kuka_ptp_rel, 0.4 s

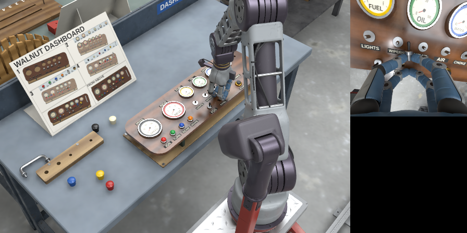R joints 36 26 120 -5 32 45, 646 -285 84, 1 -6 -100, 23 -97 6, 6, tips 18 -10 146, 18 12 146, -18 6 146, -18 -5 146. Torso joints 441. Base. Camera 0 625 1184, 46 -48 -74, -72 -69 0

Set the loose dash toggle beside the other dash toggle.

PTP_REL {A1 4.06, A2 -1.41, A3 2.80, A4 -0.97, A5 -1.00, A6 7.94}
GRIP(0.0)
